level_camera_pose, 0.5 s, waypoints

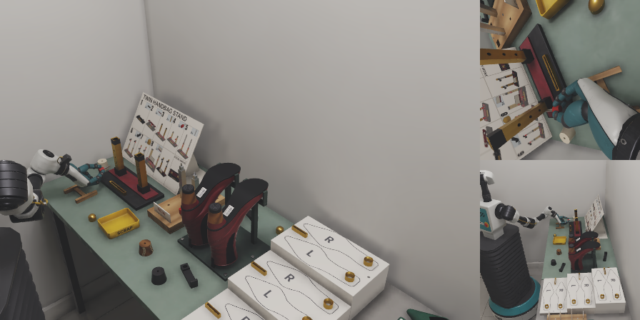R -556 998 1555, 56 14 81, 33 86 -38, 7, tips 15 35 124, 24 55 126, 6 59 125, -10 43 56, -22 42 51. Base. Camera 1076, 0 52 85, 100 0 0
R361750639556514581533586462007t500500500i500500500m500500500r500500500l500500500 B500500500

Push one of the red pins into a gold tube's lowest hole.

R364750641556515582533586462000t503516495i498490496m500493497
